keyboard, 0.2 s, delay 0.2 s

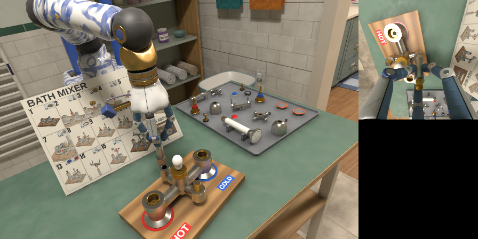R -96 321 449, -1 100 1, -8 -1 100, 13, tips 0 -13 146, 13 8 146, -13 7 146. Base. Camera 498, -7 52 85, 99 13 0

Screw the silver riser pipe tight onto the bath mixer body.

> d1 f4 x12
